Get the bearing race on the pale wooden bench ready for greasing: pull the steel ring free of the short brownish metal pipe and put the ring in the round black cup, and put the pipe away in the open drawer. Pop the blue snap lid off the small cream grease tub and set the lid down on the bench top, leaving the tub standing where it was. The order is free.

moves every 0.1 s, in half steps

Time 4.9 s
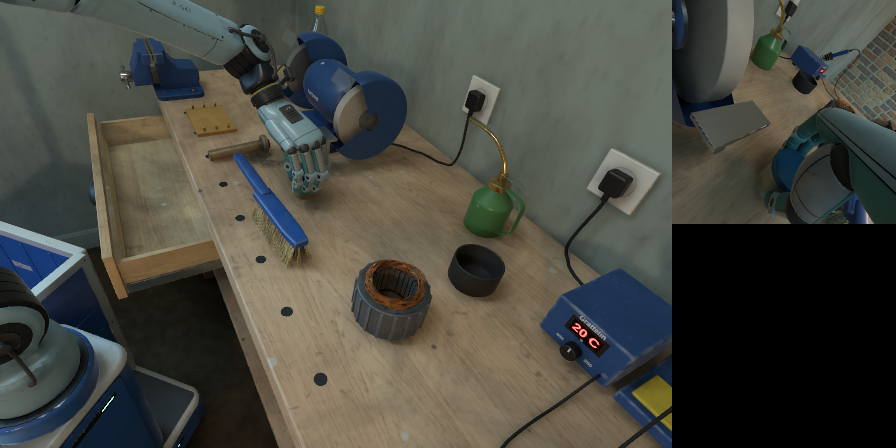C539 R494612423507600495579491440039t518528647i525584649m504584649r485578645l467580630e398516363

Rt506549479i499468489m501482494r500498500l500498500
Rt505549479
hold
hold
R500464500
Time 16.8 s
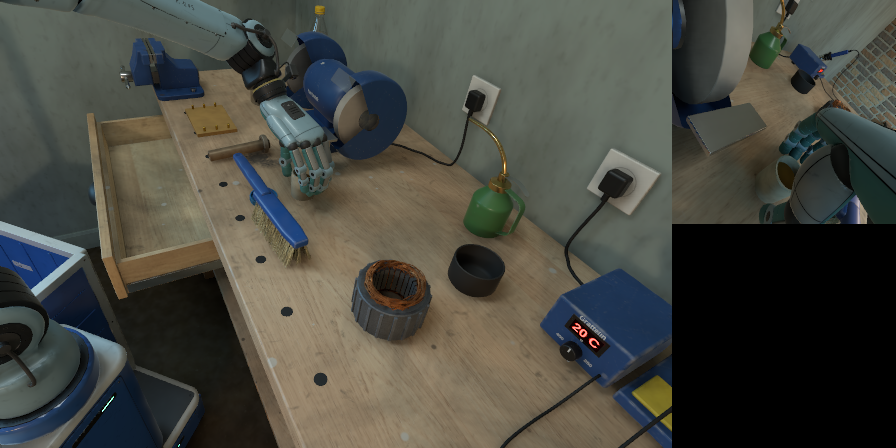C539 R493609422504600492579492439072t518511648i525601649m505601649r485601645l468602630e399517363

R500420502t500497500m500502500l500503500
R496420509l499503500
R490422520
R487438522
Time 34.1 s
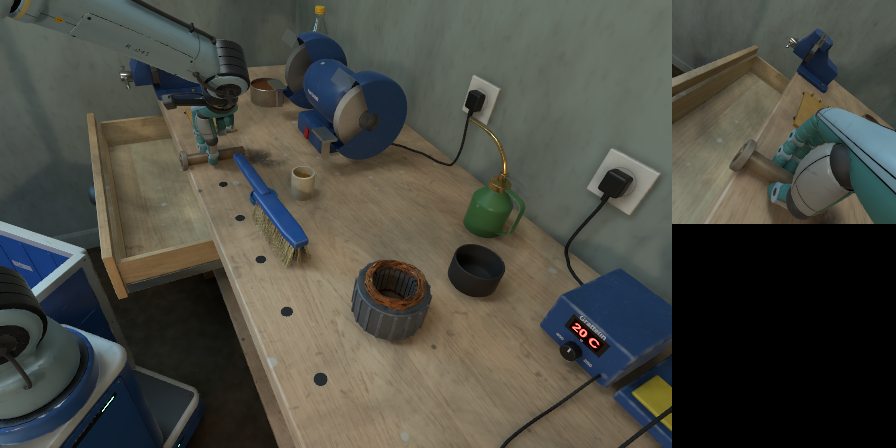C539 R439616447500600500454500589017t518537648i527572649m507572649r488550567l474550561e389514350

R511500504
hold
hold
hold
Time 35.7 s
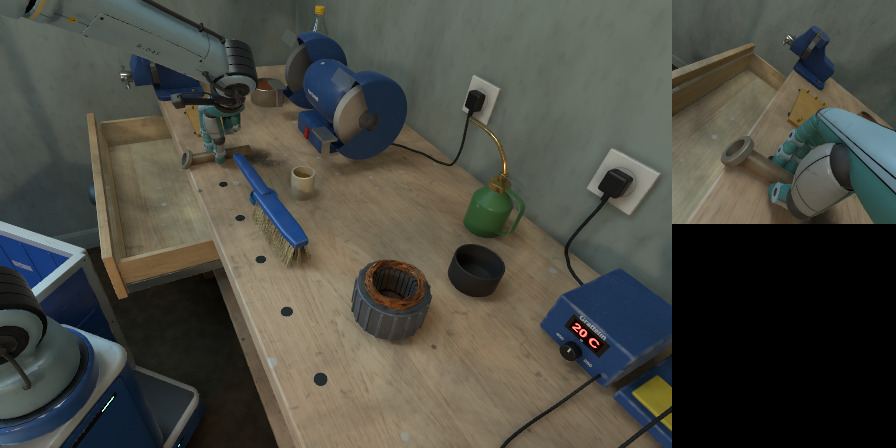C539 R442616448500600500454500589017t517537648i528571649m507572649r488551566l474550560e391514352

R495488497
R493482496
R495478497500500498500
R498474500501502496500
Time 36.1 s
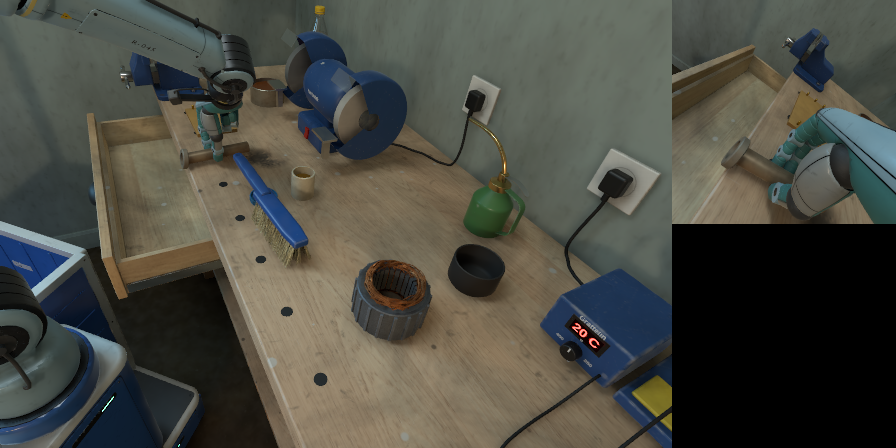C539 R442614448500600500454500589017t517537648i528571649m507572649r488551566l474550560e390514351

R505472503503500495500
R518476512504500491500
R530482521504500491500
R539488527504500489500
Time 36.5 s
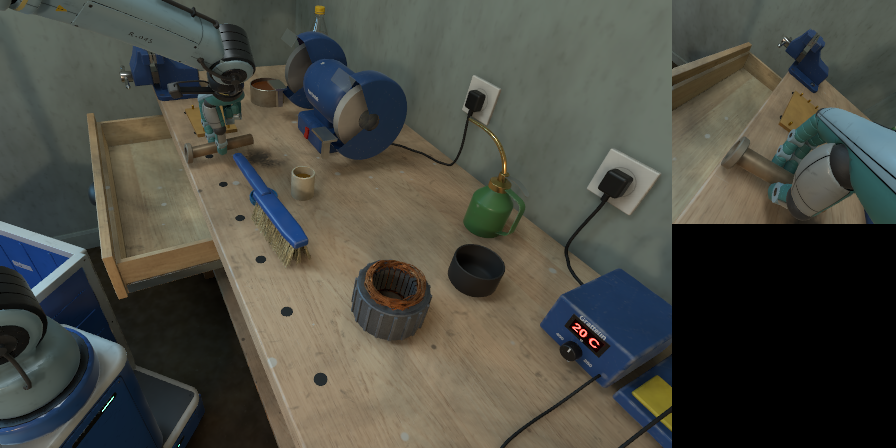C539 R445611450505600502454500589017t517537648i528571649m507572649r488551566l474550560e389514350

R545490530506500489500
R547492530506500489500
R545494528506500489500
R536500522
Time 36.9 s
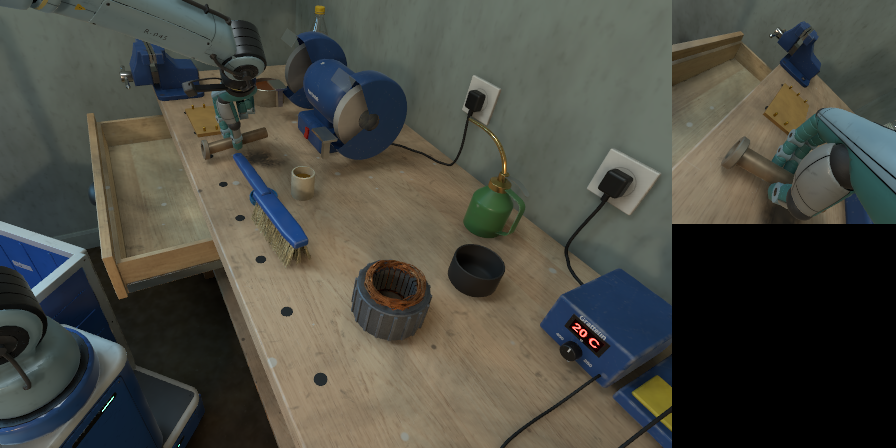C539 R452610455511599506454500589017t517537648i528571649m507572649r488551566l474550560e392514354

R525506516
R516510512
R511514508
R507516506t505538484
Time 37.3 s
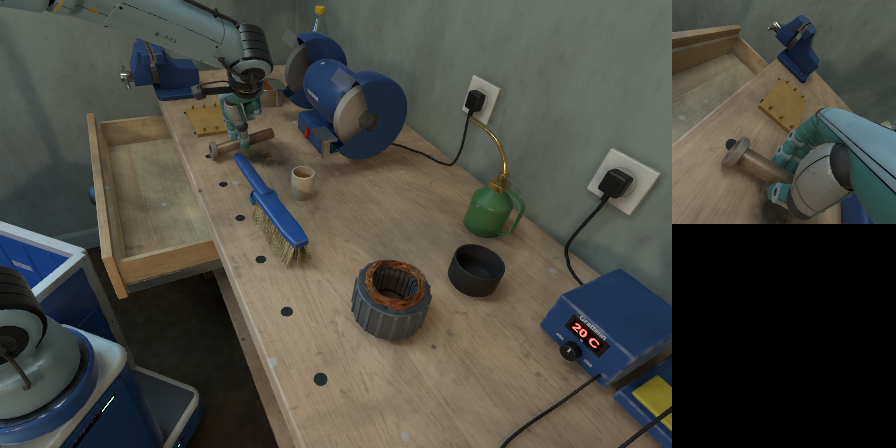C539 R455611457512599506454500589017t517537648i528571649m507572649r488551566l474550560e395515356

R507518504
R507516504497500504500
R507514504494500509500
R505514503492500517500
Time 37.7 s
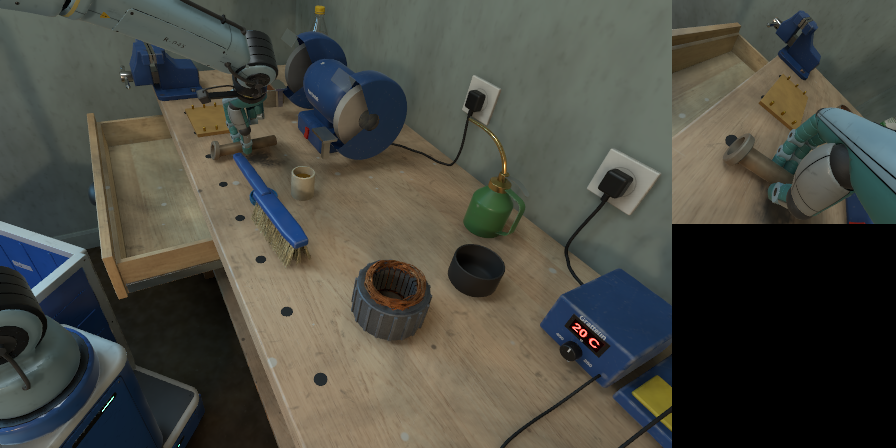C539 R456614457510599505454500589017t517537648i528571649m507572649r488551566l474550560e397516358

R505512503492500519500
R504510501493500515500
R502504500
hold
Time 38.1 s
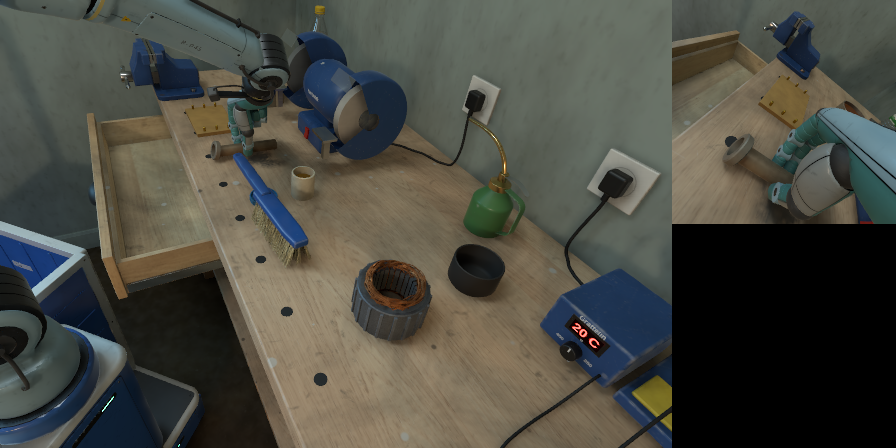C539 R456615458501600501454500589017t517537648i528571649m507572649r488551566l474550560e402517362

hold
hold
R504502501503500495500
R507502504504500491500
R511502504
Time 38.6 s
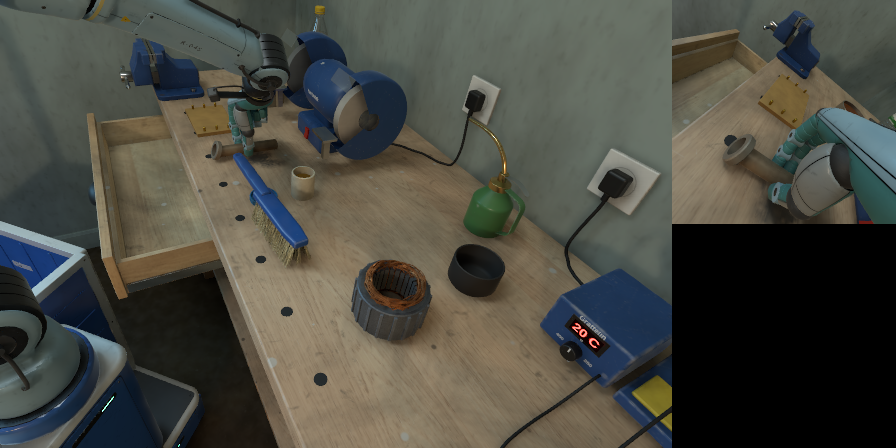C539 R457616458502600501454500589017t517537648i528571649m507572649r488551566l474550560e401517362

R513500507502500498500
R513496507499500504500
R513498507497500505500
R509498506
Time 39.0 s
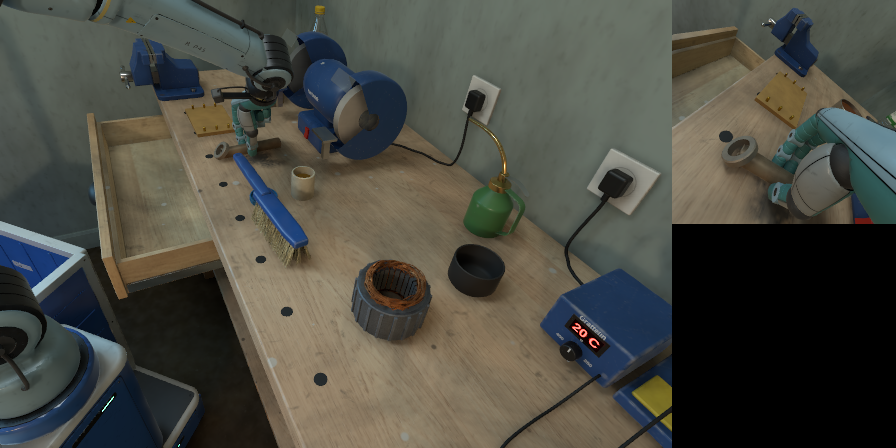C539 R459616459503600502454500589017t517537648i528571649m507572649r488551566l474550560e403517363

Rt506537484i496477490m499482491
R502498500500500502500
hold
hold
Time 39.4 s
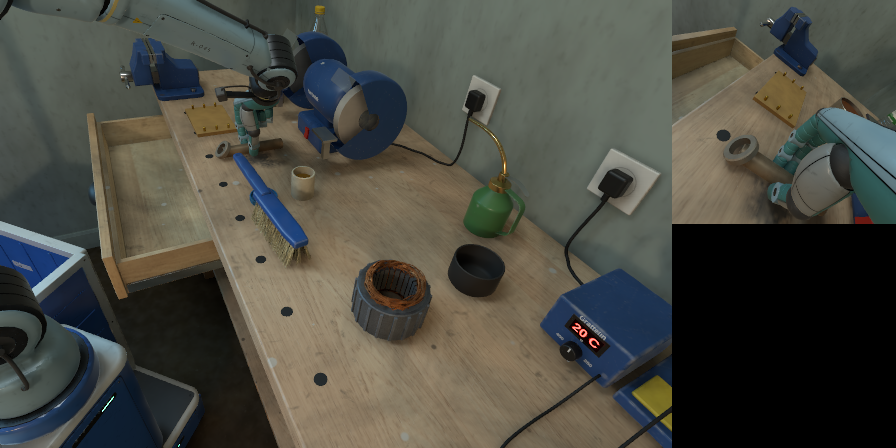C539 R460616459502600501454500589017t518537648i526572649m506572649r488551566l474550560e404518364

hold
Rt505536485m500485492
Rt502518495i500489497m500492497
Rt500499500i500500501m500500501
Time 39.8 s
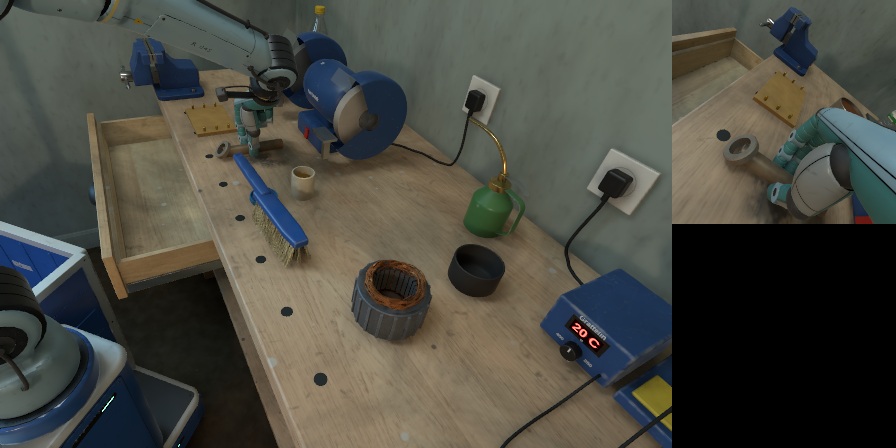C539 R460616459501600501454500589018t518536648i527572650m506572649r488551566l474550560e404518364

Ri500501500m500501500
hold
R500500500t500501499i499501499m500501499
Rt500500499i499501500m500502500
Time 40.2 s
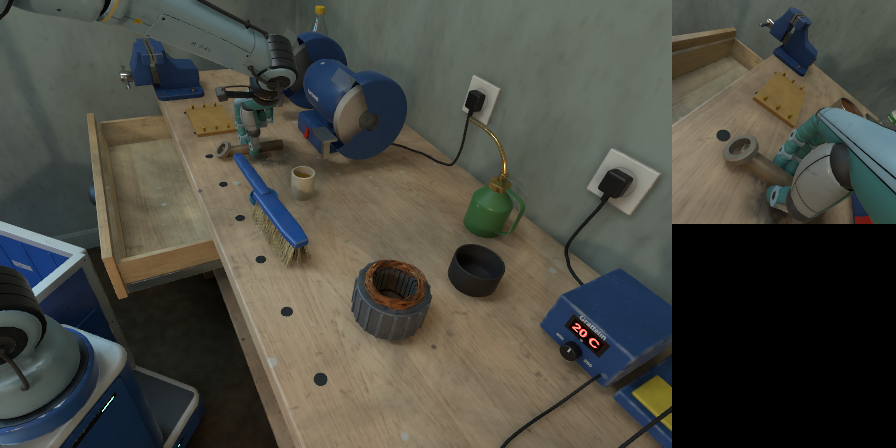C539 R460616459501600501454500589022t518534648i526574650m506573649r488551566l474550560e404518364

Rt500496500i499505500m500505500r500499501l500500501
Rt500493500i501507500m501508500r500498505l500498504
Rt500495500i502506500m501506500r500499504
Rt500499500r500498507l501498506
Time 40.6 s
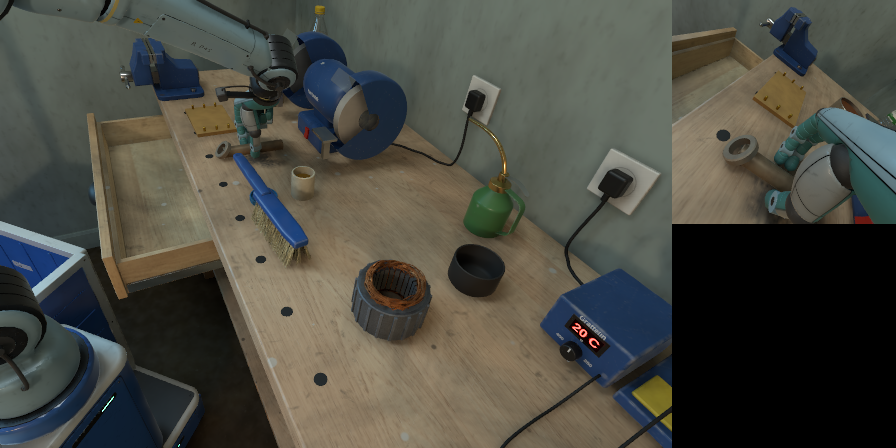C539 R460616459501600501454500589035t517528648i526580650m507581649r488549570l474548564e404518364

Rl501500504
Rr500499505l501500504
R500484500t500497500i501504499m500504500
R500462500500500502500t500493500i501507500m501507500r500500503l500500502
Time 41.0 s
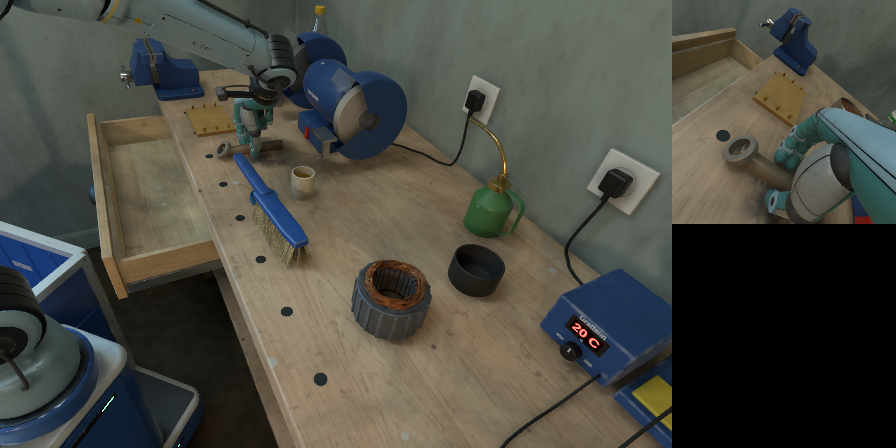C539 R460615459501600501454500589039t517528648i528584649m507584649r488548577l474547569e404518364

R496444497t500491500i501510500m501510500
R489440494t500491500i500509500m500509500l501499501
R470450486498500502500i500506500l501499501
R452462478m500503500
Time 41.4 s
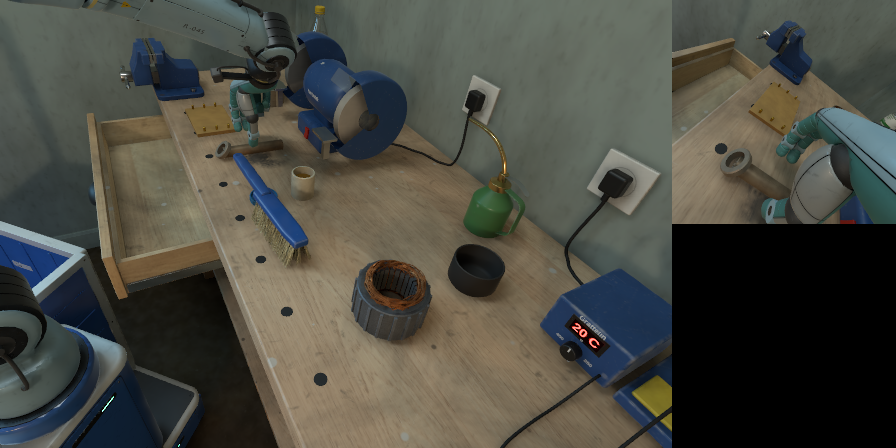C539 R458607459501600501454500589058t517518648i528593649m507594649r488548579l475546571e401516361

R433476468
R424486462
R435490468
R457496481
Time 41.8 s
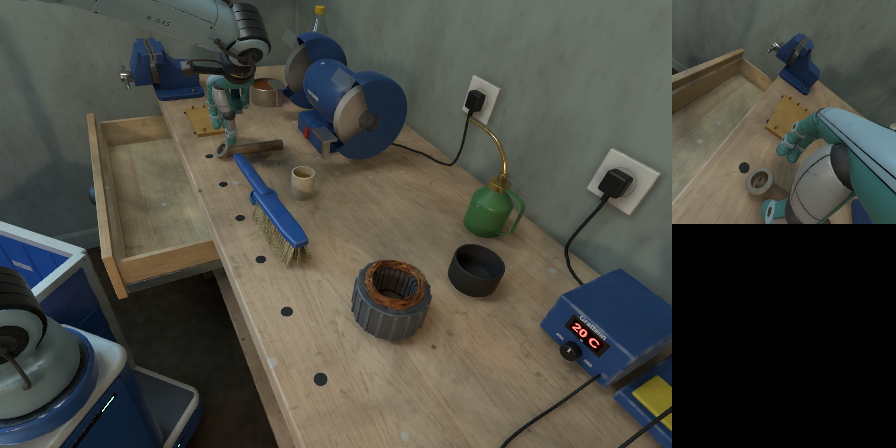C539 R446604453501600500454500589060t517517648i528594649m508595649r488548579l475546571e393514354

R481498492
hold
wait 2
Ri500501500
Rt501496501i499506501m499493497
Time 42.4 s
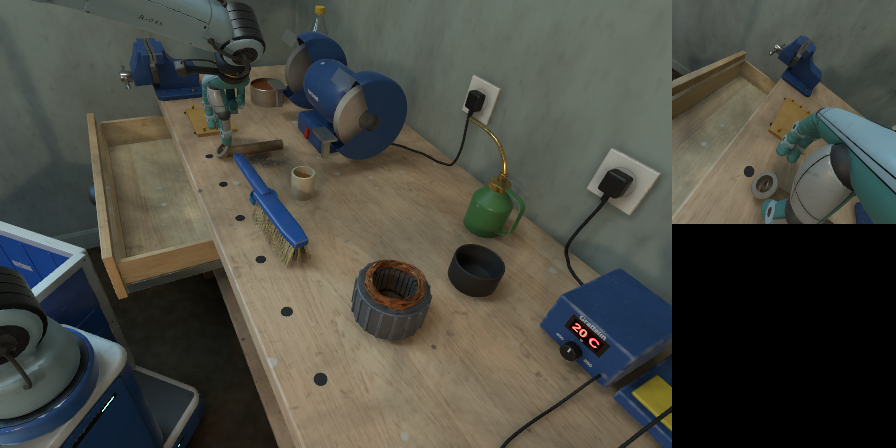C539 R445604452500600500454500589061t517517648i528595649m508594649r488548579l475546571e391513352

Rt500486502i495515502m498475485
Rt500477500i493522500m499462463
Rt500477498i493521497m500470453
Rt500485497i494513496m502485464
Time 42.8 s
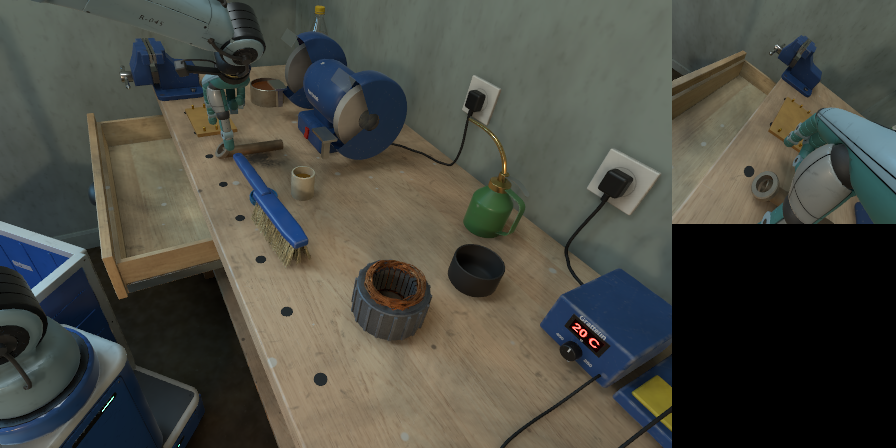C539 R445604452500600500454500589079t518491648i520621649m506554603r488548579l475546571e391514352

Ri497506498
Rm501498492
Rm500500494
hold
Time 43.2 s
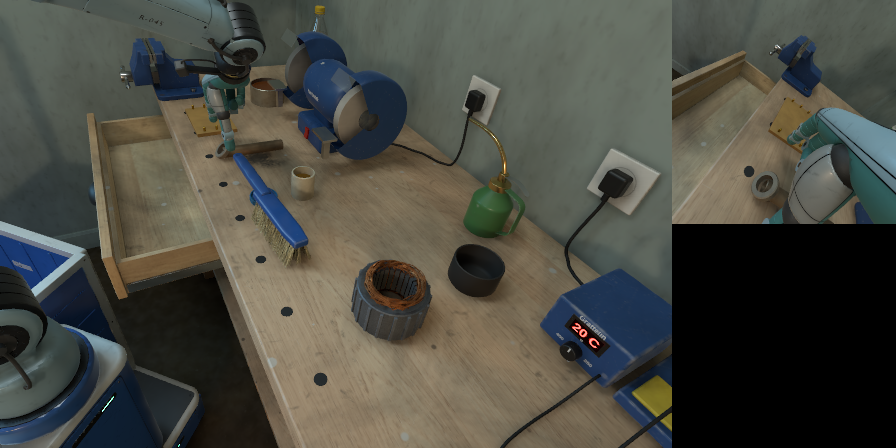C539 R445604452500600500454500589083t517488647i518625648m508552589r488548579l475546571e391514352

R500502500t501507501i500497501
R500512500t501511501i500494501
R500520500t500512501i500491501
R500528500t500511500i500491500
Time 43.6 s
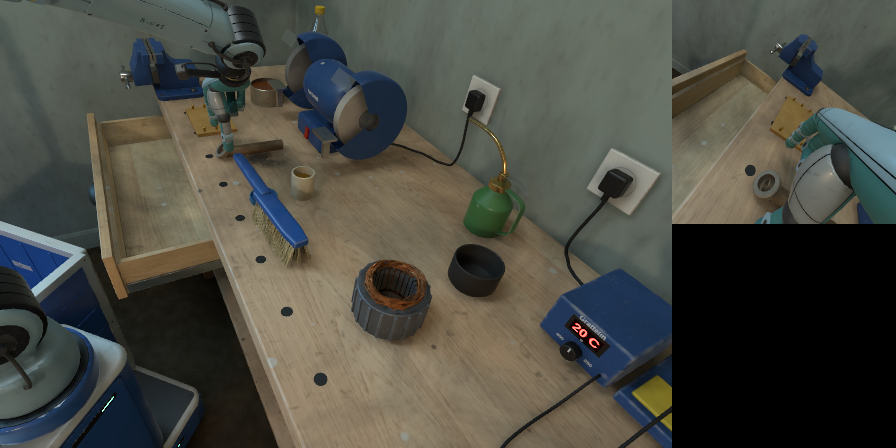C539 R445606452500600500454500589066t518500648i518616649m507552589r488548579l475546571e391514353

R498530502t500510500i500491500
R498530502t500511500i500491500
R498528502t500511500i500490500
R500526500t500511500i500490500
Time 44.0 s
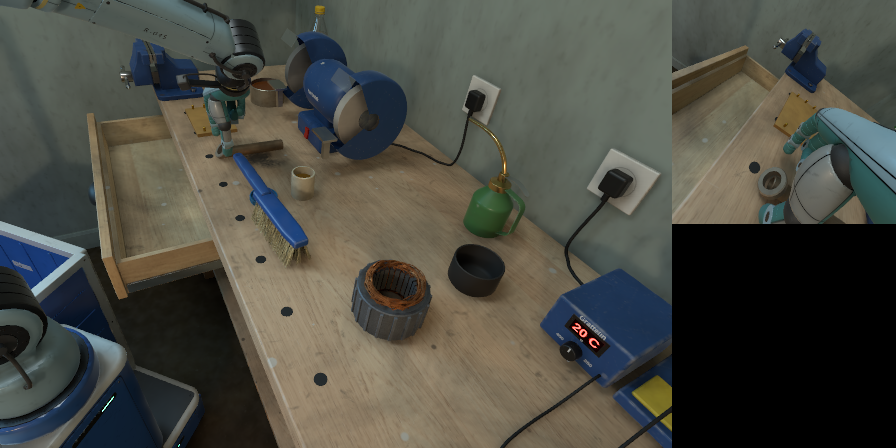C539 R445610452500600500454500589049t518512648i518605649m507552589r488548579l475546571e392514354

R500524500t500510500i500490500
R500522500t500502500i500490500
R500518500t500502500i500495500
R500512500t500502500i500495500
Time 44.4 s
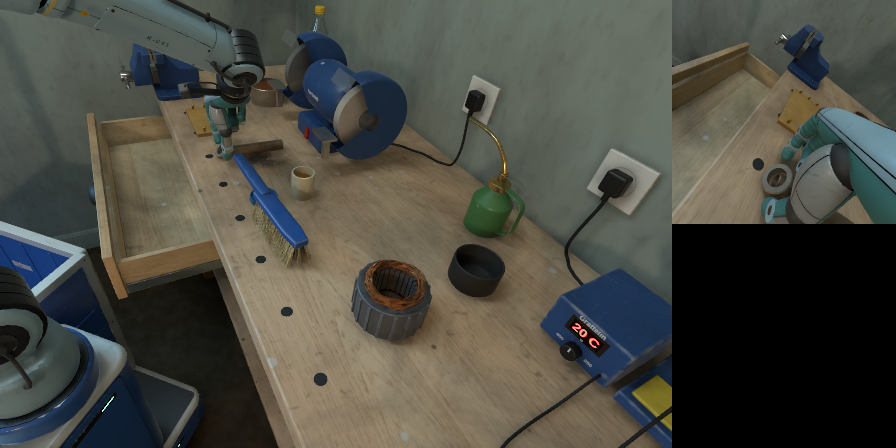C539 R445613452500600500454500589036t518519648i518593649m507552589r488548579l475546571e393515355

Rt500506500i500494500m500500499r500500499
Rt500499500i499500500m500500499r500501500
Rt500501500i500499500m500500501r500501500
Rt500503500i500496500m500500501r500500501
hold
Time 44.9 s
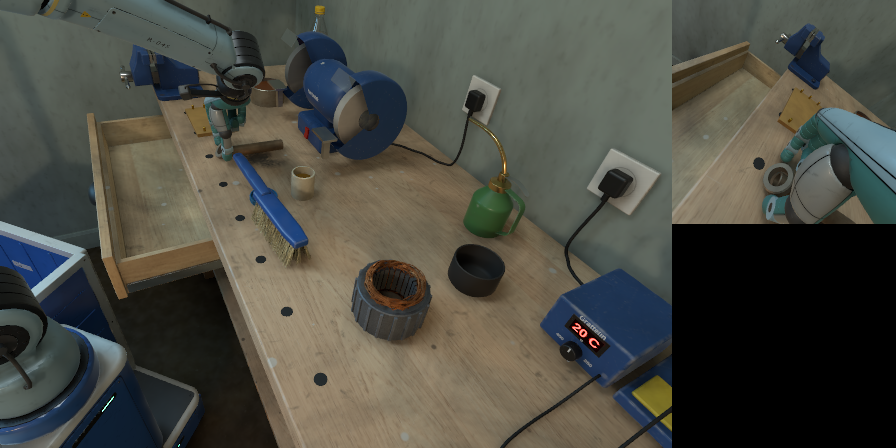C539 R445614452500600500454500589030t518523648i518588649m507552589r488548579l475546571e394515355

Rt500504500i500496500
Rt500504500i500496500
Rt500499500i500496500
Ri500496500r500500499
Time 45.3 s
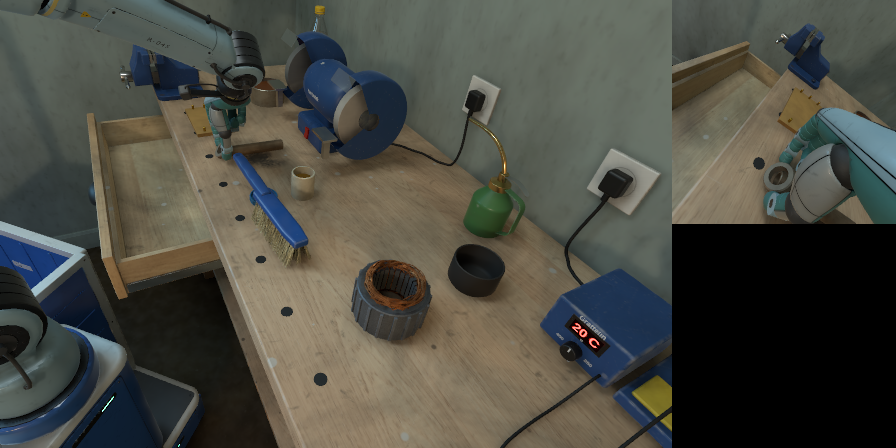C539 R445614452500600500454500589024t518526648i518583649m507552589r488548579l475546571e394515355

Ri499499500
Rt501516497i501486497m500500498r500500498l500500499
Rt503531492i504473491m500500496r500500496l501500497
Rt504540486i506464485
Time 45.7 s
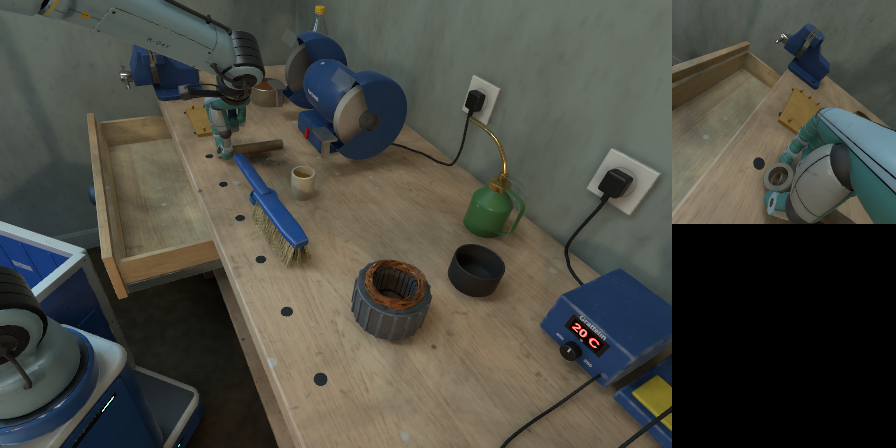C539 R445614452500600500454500589021t518528648i518581649m508552586r488548577l475546570e394515355

Rm500500496r500500496l501501497
Rt503539486i506463485m500500496r500500497l501501497
Rm500500496r500500497l501501497
Rm500500496r500501497l500500497
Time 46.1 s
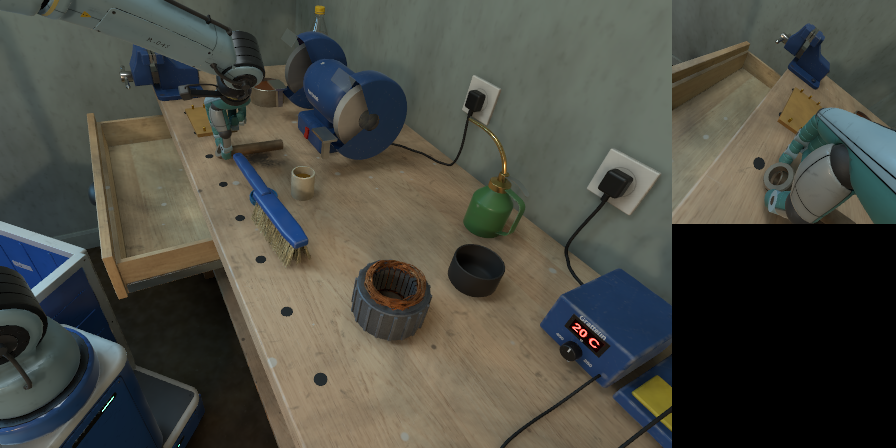C539 R445614452500600500454500589020t518529648i518580649m508552581r488548573l475547565e394515355

hold
Rm500500496r500501497l500500497
hold
Rm500501497r500501497l500501498
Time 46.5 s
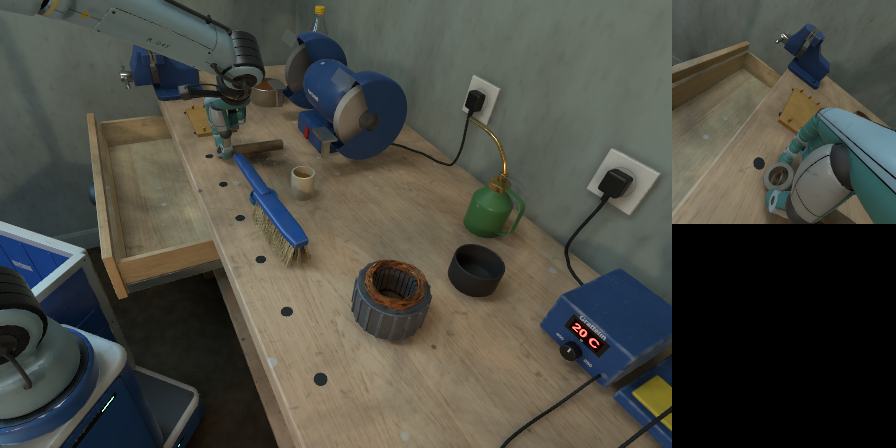C539 R445614452500600500454500589020t518529648i519580649m508552577r489549569l475547562e394515355

R495496497
R489492494
R483488492t505539486m500501499r499502499l500502499
R482484490
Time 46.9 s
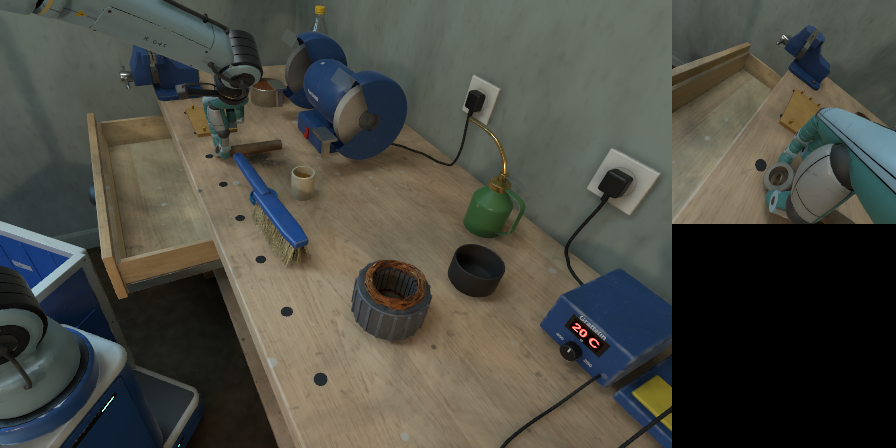C539 R444613452500600500454500589021t517529648i519580649m508553575r488550567l474549561e392515354

R483478492
R485470493
R489464494
R491460494
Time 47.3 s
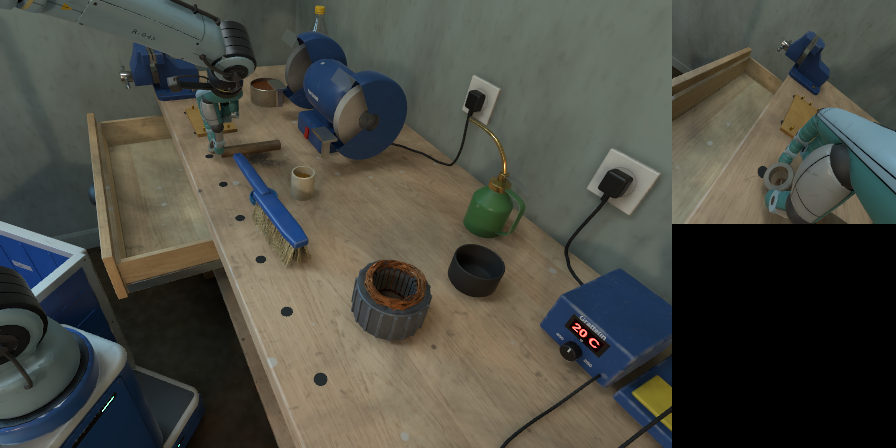C539 R442610451500600500454500589021t517529648i519580649m508554574r488551567l474550560e390514351

R493466496
hold
hold
hold
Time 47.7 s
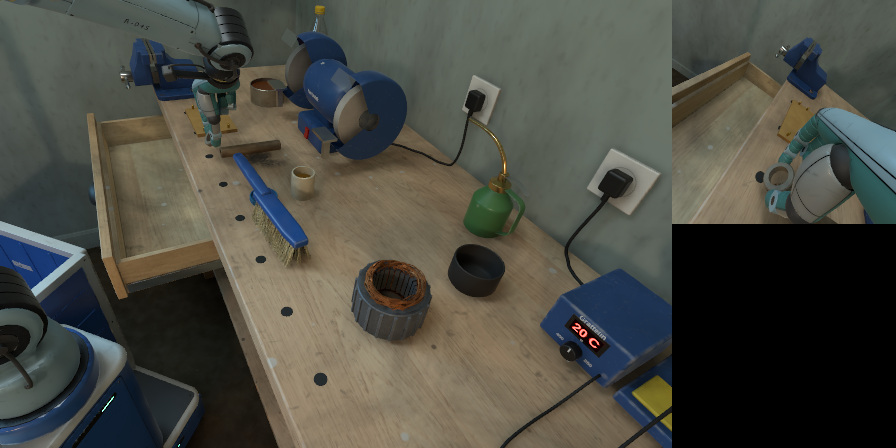C539 R440605450500600500454500589021t517529648i519580649m508554574r488551567l474550560e388513350

hold
R514468493500502500500
R526438485500504500500
R539414478t506539486
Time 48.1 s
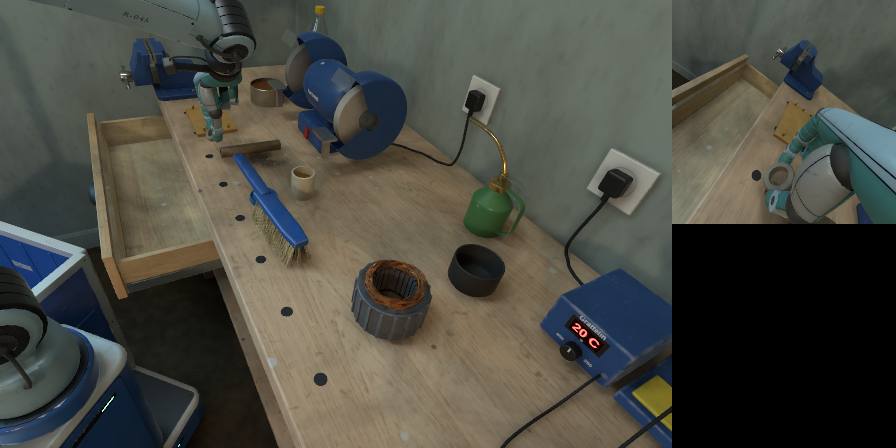C539 R443600449500600500455500589021t517529648i519580649m508554574r488551567l474550560e388513349

R549412471500506500500
R563428462500508500500
R578442451500512500500
R595464438500516500500
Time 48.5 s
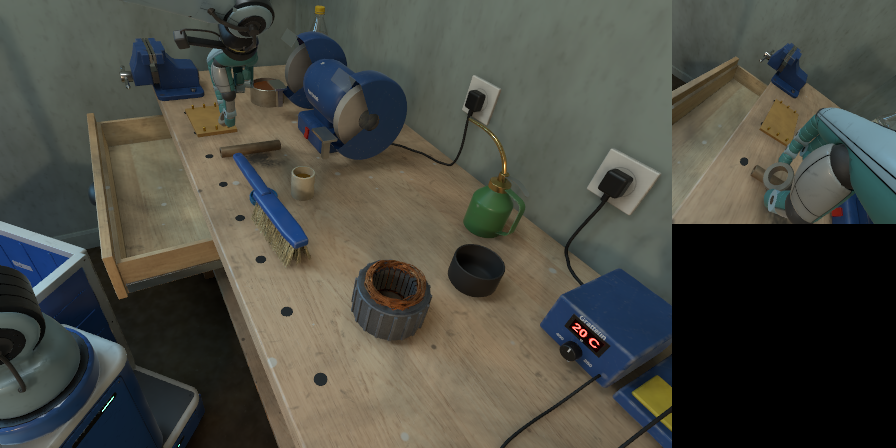C539 R451589444500600500458500591021t519529648i519580649m508554574r488551567l474550560e387512347

R609480429500518500500
R618492423498518500500
R623496419498520500500
R623500418498520500500
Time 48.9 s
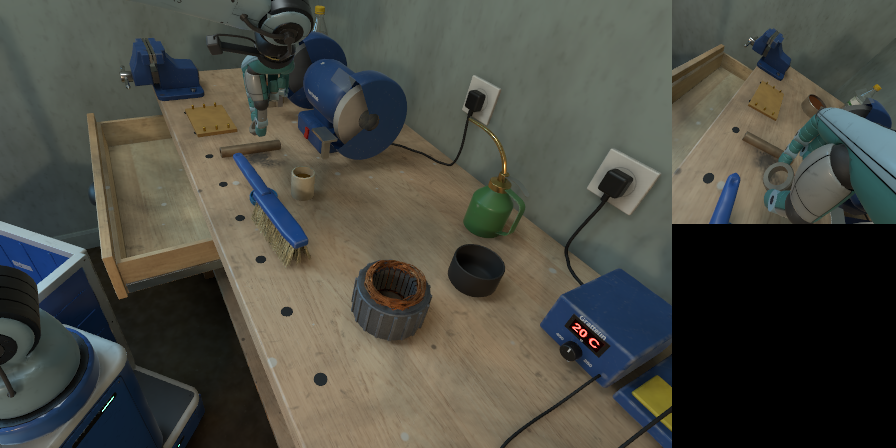C539 R472586431499600500469499595021t519529648i519580649m508554574r488551567l474550560e392512348

R624498416498520500500
R624500416498520500500
R624498416498518500500
R625500418498520498500
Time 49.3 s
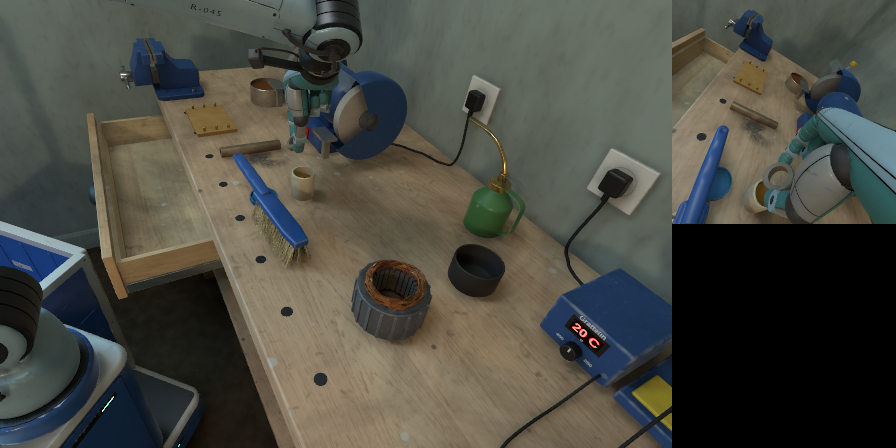C539 R492586418499600500480499598021t519529648i519580649m508554574r488551567l474550560e401514349

R625500418498520498500
R625500418498520498500
R626500416498520500500
R624500416498520500500
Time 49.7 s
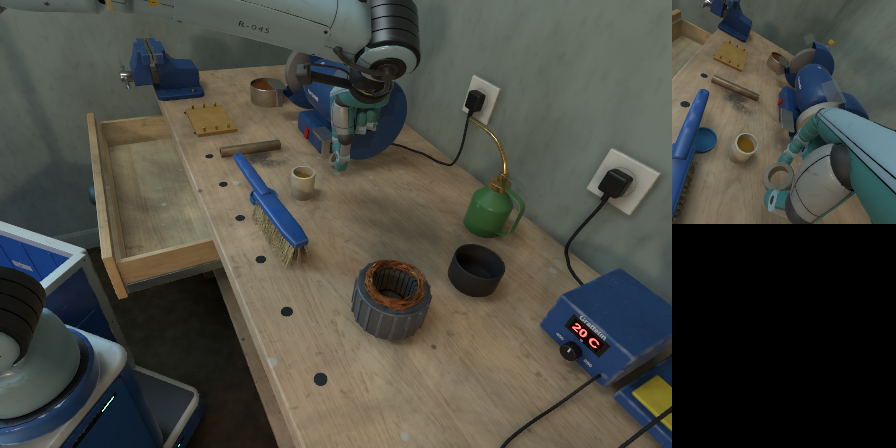C539 R512586405499600500491500600021t519529648i519580649m508554574r488551567l474550560e413516349

R624500416498520500500
R623500418500520498500
R625500418500518498500
R625500418500518498500
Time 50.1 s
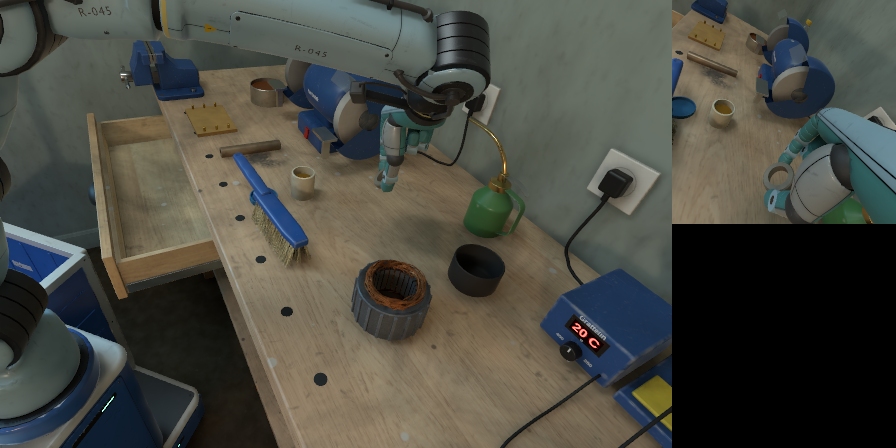C539 R532586392499600501501499600021t519529648i519580649m508554574r488551567l474550560e427520347

R625498418498520498500
R623498418498520498500
R623500418498520500500
R623500419498520500500
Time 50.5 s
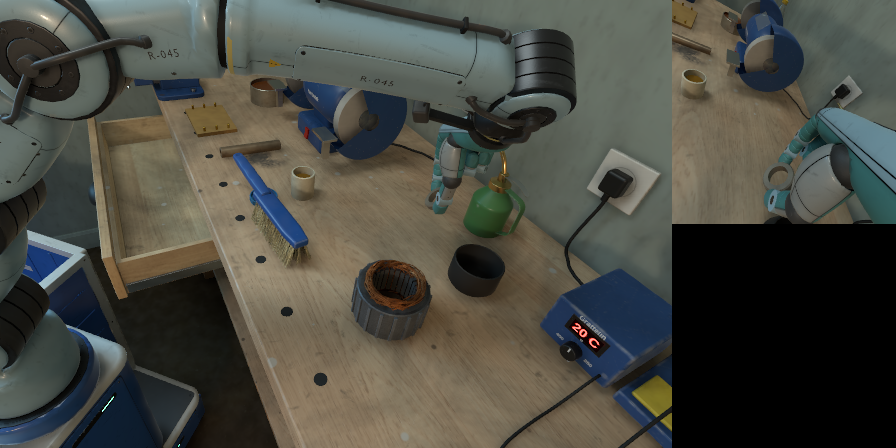C539 R552585379499600500512500599021t519529648i519580649m508554574r488551567l474550560e443528344

R618504423498520500500
R600516433500516498500
R579532447500512498500
R547552469
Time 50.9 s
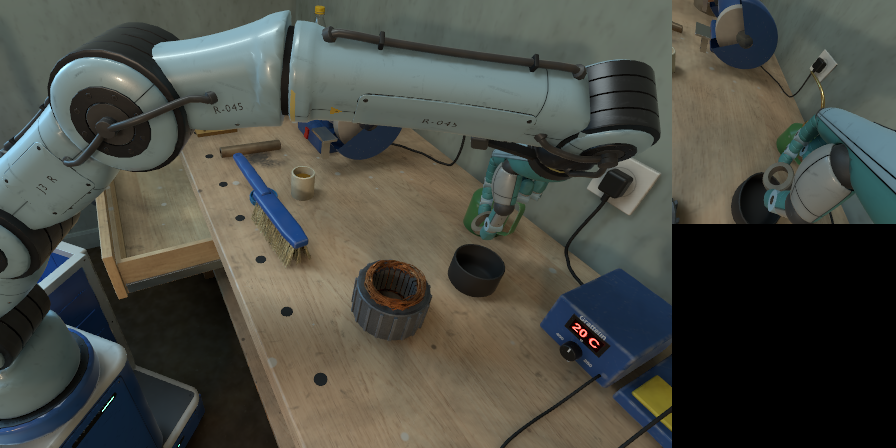C539 R568588368499600500521500598021t519529648i519580649m508554574r488551567l474550560e457537340

R524564485
R507552495
R502532498
hold
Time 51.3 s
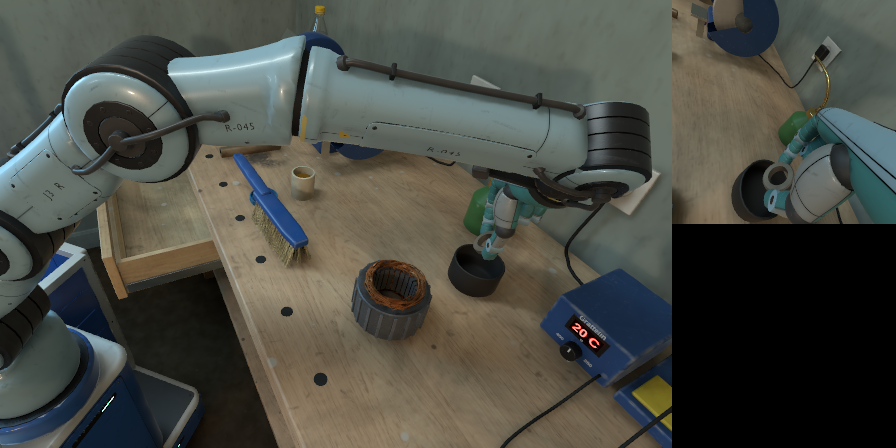C539 R570596367500600500521500598021t519529648i519580649m508554574r488551567l474550560e459540339

hold
hold
hold
R500514500
R500530500
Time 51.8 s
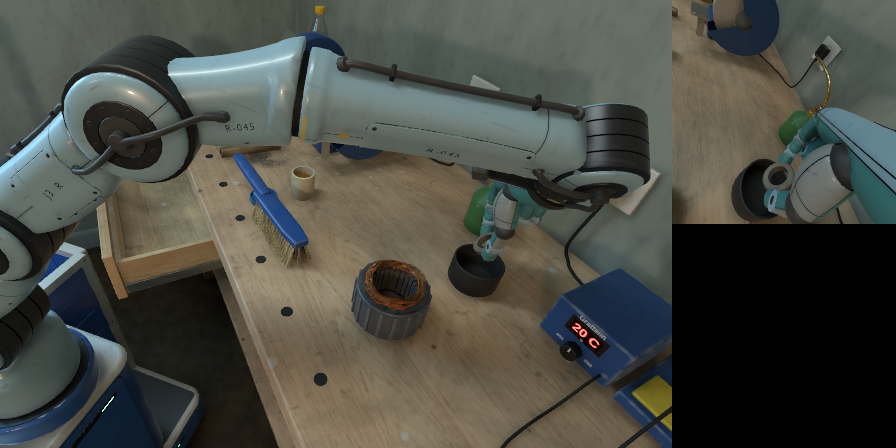C539 R570597367500600500521500598021t519529648i519580649m508554574r488551567l474550560e459540339

R502544500
R502546498
R502540498
R500534500t504530491i504472490
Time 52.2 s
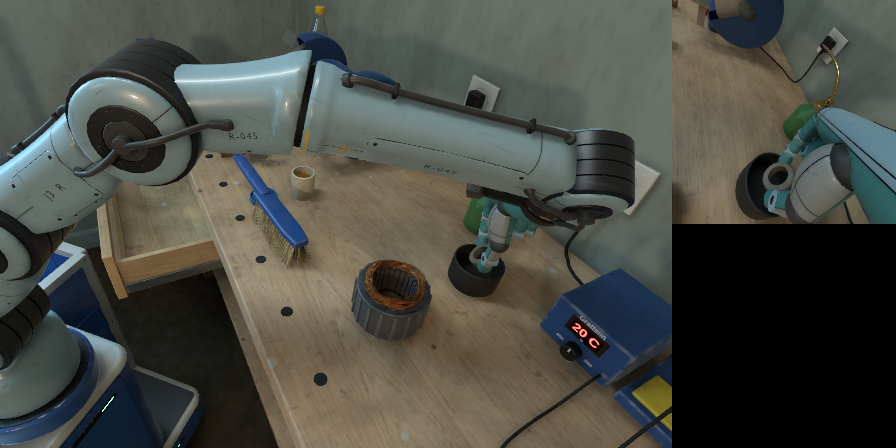C539 R571604367500600500521500598021t519529648i519580649m508554574r488551567l474550560e460541339

R498522500t501511498i501490498
Rt499500500i500501500
R500502500t500499500
hold
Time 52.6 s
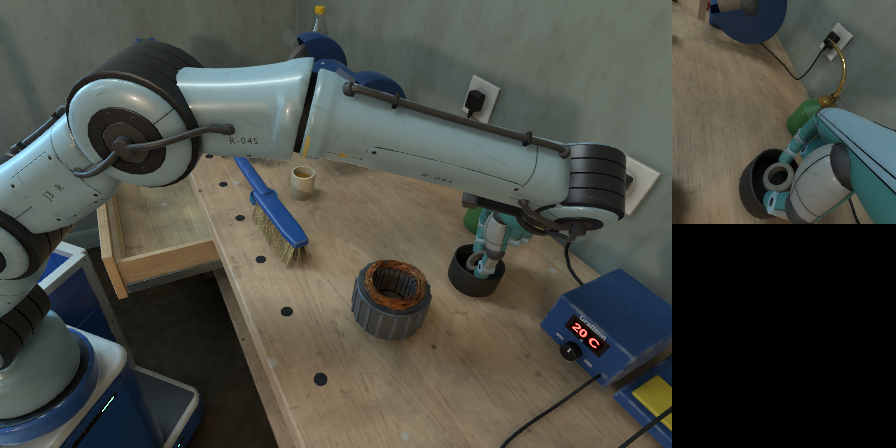C539 R570607367500600500521500598024t519527648i519583649m508554574r488551567l474550560e460541339

Rt500499500i500500499
Rt500498500i500502500
hold
Rt500497499
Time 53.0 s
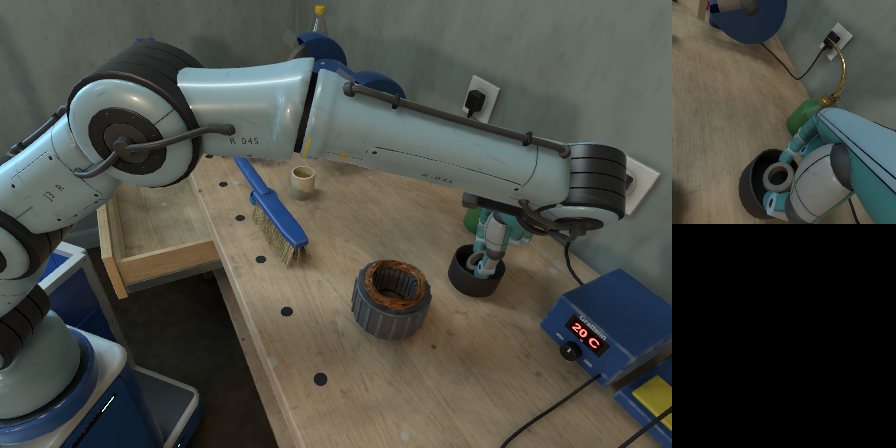C539 R570607367500600500521500598025t519526648i519583649m508554574r488551567l474550560e460541339

Ri500503500
Rt500497500
hold
Rt499500501i499503501m500498514r500497512l501496511
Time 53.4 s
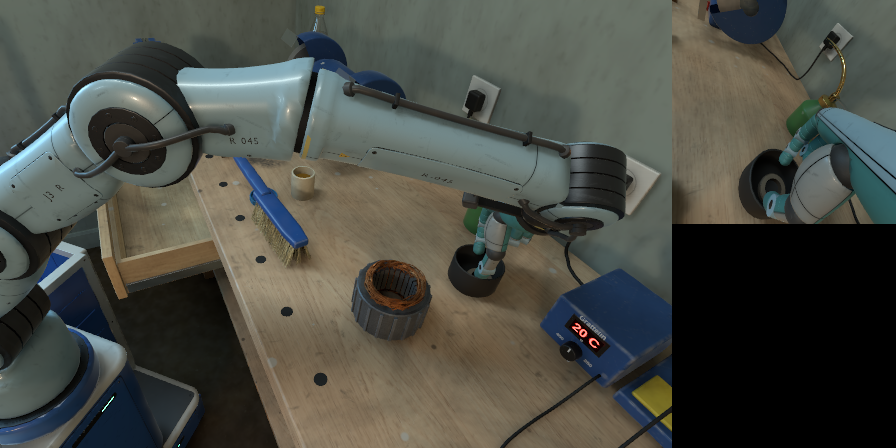C539 R570606367500600500521500598025t519526647i519583648m508554574r488551567l474550560e460541339

R500498500
R500494500t499499501i499503501
R500492500t499497500i499504500
hold
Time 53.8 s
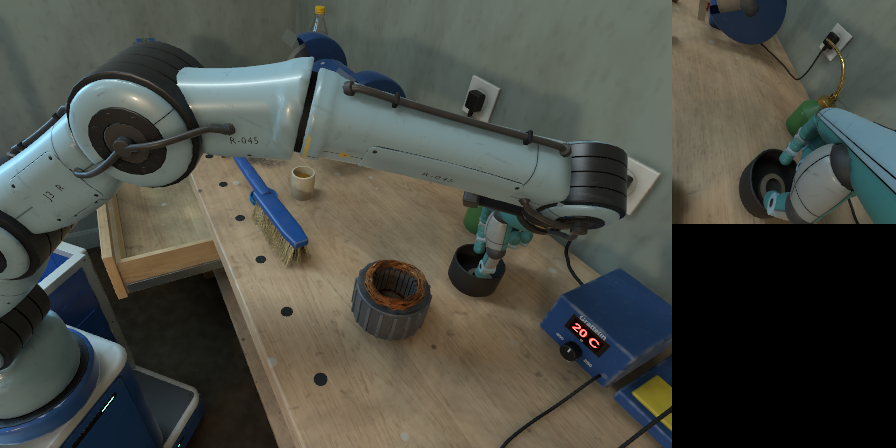C539 R570606367500600500521500598024t518527648i518584649m508552588r488548578l475546571e460541339

Rt500496500i500504500
Rt500496500
Ri500503500
hold
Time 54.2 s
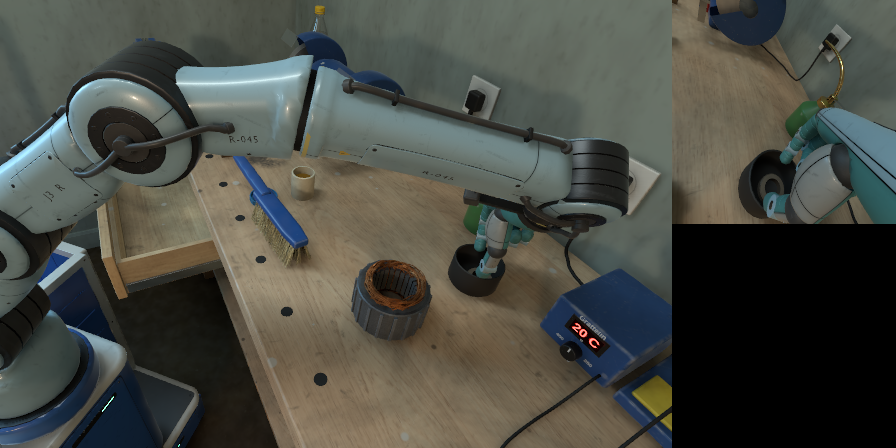C539 R570605367500600500521500598027t518525647i518587649m508552588r488548579l475546571e460541339

R500500500t500500501i500500501
R500492500t500504501i500496501
R500478500t500507500i500492500
R500448500500496500500t500510500i500489500
R498420502500492500500t500510500i500493500
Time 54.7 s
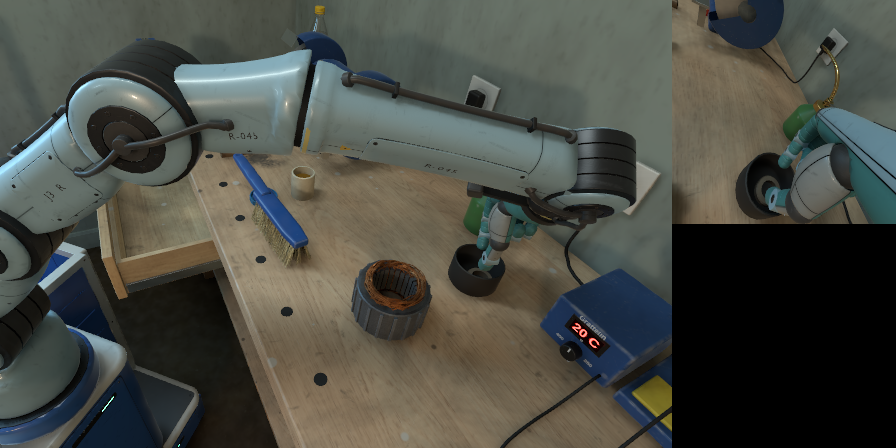C539 R570601367500600500521500598014t518533648i518577650m508552588r488548579l475546571e460540339

R491408504500488500500t500503500i500494500
R479410512500486500500t500503500
R456428526497482504500t501512496i502484495m500500498r500500499l500501499
R433448539496476507500t500501500i500499500m499500500r501500500l501500500
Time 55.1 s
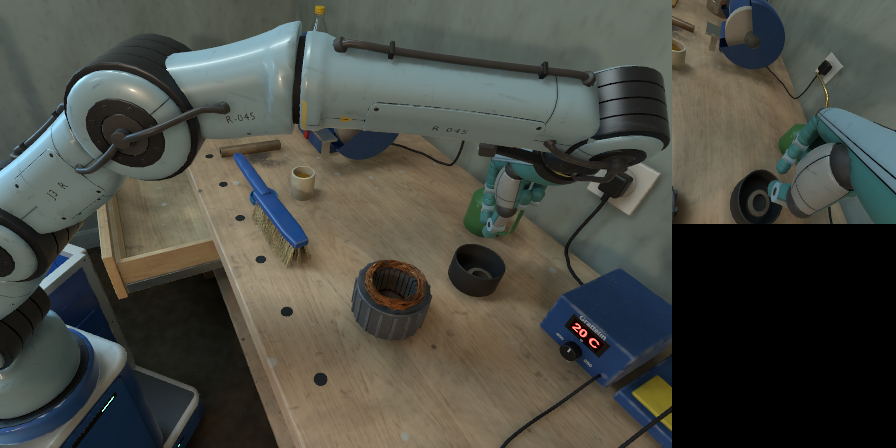C539 R566587369500600500512500599000t519543646i520565647m508552587r488548578l474547571e460539339

R405470556496474509500t499498501m500500501
R386490564496472511500m500500501r500500501
R374498574496472511500
R370502575496470511500
